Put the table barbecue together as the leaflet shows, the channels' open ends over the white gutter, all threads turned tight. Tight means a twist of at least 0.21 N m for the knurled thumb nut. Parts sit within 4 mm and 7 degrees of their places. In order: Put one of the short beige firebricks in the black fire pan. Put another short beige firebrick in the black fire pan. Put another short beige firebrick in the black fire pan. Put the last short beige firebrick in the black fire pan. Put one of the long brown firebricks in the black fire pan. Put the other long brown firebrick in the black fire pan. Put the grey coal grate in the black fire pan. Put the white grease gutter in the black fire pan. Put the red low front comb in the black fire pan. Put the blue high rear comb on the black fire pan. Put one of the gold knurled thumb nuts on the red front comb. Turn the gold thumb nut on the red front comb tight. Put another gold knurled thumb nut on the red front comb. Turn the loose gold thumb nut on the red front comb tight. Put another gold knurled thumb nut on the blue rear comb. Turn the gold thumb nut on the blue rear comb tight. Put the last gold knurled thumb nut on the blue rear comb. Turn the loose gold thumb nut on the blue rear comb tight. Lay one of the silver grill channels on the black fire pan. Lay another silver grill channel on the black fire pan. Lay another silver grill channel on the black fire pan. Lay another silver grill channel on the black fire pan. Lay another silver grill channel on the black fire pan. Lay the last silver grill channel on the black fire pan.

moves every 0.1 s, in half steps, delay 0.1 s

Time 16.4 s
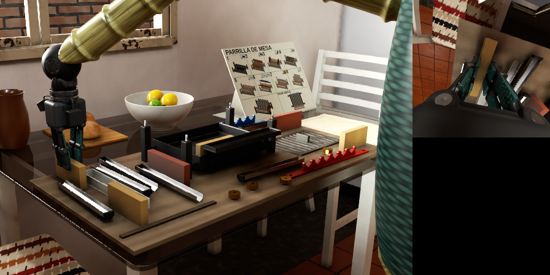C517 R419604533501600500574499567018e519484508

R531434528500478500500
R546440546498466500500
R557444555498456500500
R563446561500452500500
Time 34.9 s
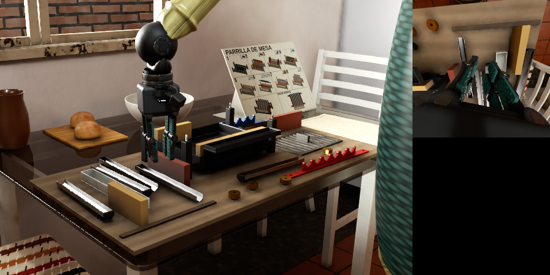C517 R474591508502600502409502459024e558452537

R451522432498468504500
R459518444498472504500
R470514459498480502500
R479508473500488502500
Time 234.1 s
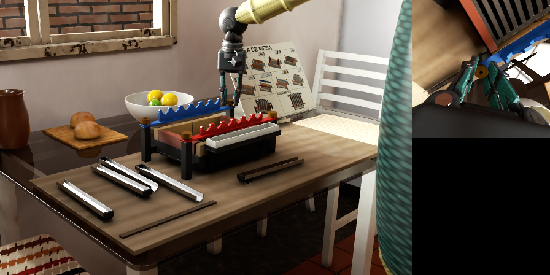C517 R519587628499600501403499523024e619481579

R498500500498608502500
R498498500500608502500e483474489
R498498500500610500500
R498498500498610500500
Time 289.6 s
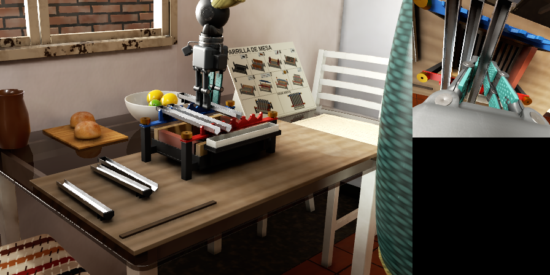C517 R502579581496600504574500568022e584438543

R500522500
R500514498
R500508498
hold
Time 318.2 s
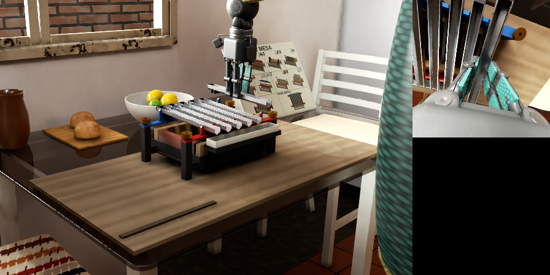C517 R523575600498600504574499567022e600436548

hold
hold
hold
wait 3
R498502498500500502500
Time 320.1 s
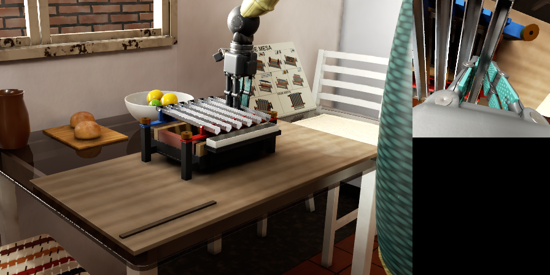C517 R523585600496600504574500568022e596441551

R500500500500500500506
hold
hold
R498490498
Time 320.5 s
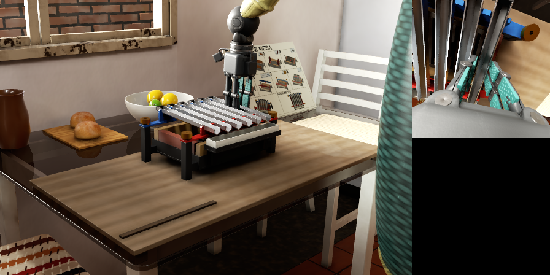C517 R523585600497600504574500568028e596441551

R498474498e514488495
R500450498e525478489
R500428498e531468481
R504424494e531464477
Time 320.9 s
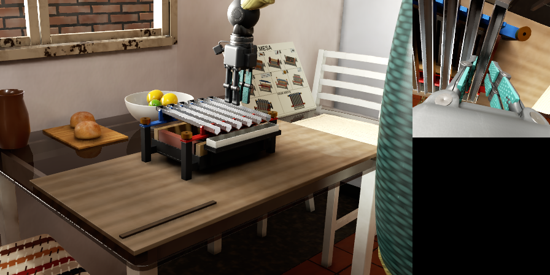C517 R523577600496600504574500568028e599439550

R511434486e531464475
R515444483e531466475
R517448481e531468475
R521444477e535466472
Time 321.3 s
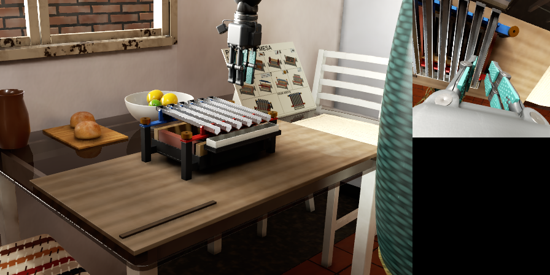C517 R525563598496600505574500568028e606431545

R528440467e542460466
R528446467e540464468
R523460473e531474475
R515478485
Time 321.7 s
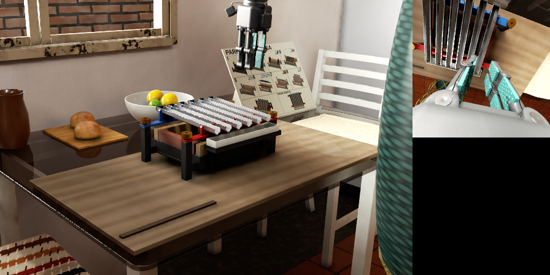C517 R531551591496600505574500568028e616421537

hold
hold
hold
R500498498
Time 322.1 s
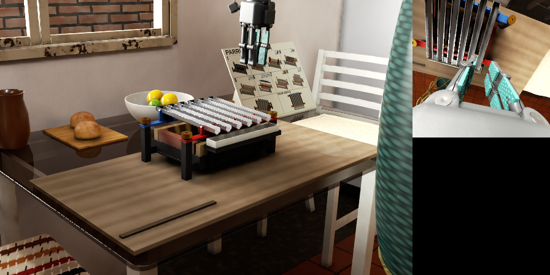C517 R532550590496600504574500568028e617421536

hold
hold
hold
hold
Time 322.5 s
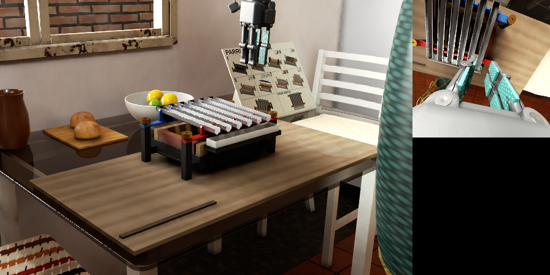C517 R532550590496600504574500568028e617421536

hold
hold
hold
hold
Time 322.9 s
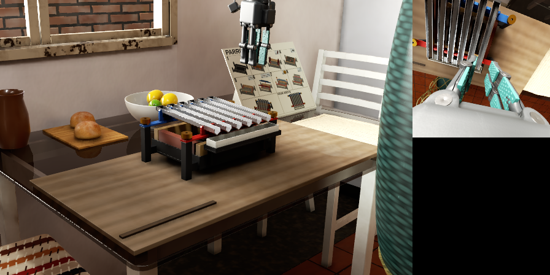C517 R532550590496600504574500568028e617421536

hold
hold
hold
hold
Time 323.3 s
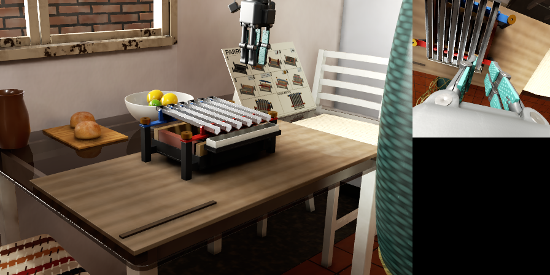C517 R532550590496600504574500568028e617421536

done
